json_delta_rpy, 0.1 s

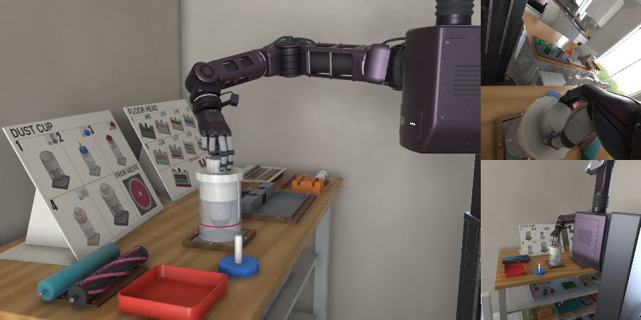R 478 -137 175, 0 0 -100, -34 94 0, 48, tips 13 7 105, 21 68 105, 5 69 105, -8 36 47, -19 35 43. Base. Camera 451 968 381, -1 -98 -18, -100 1 0

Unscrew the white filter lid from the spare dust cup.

{"arm": {"position": {"x": -0.1, "y": 0.3, "z": 0.2}, "rotation": {"roll": 0.0, "pitch": -0.5, "yaw": 0.8}, "grip": 0.41}}
